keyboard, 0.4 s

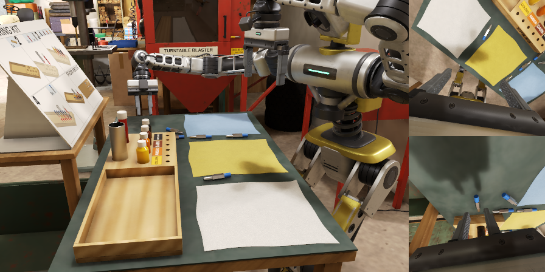R -227 378 1178, 10 85 -52, 96 5 27, 32. L 151 178 852, 0 100 0, -55 0 83, 110. Base. Camera 453, 0 37 93, 100 1 0

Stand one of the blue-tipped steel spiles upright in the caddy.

R> d1 f16 s9 k2 e3 l3 z3
